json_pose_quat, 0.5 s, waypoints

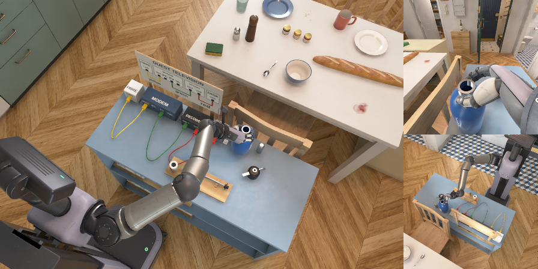R 658 -401 175, 74 -21 -64, -27 -96 0, 41, tips 13 11 105, 20 62 105, 5 67 105, -8 34 56. Base. Camera 62 -481 1352, 38 18 -91, 46 -89 1
{"arm": {"position": [0.658, -0.401, 0.175], "rotation": [0.058, 0.899, -0.121, 0.418], "gripper": 0.041, "thumb": [0.013, 0.011, 0.105], "index": [0.020, 0.062, 0.105], "middle": [0.005, 0.067, 0.105], "ring": [-0.008, 0.034, 0.056]}, "base": [0.000, 0.000, 0.000]}

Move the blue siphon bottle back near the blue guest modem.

{"arm": {"position": [0.659, -0.400, 0.175], "gripper": 0.019, "thumb": [0.014, 0.037, 0.099], "index": [0.019, 0.048, 0.102], "middle": [0.005, 0.056, 0.103], "ring": [-0.008, 0.034, 0.054]}}
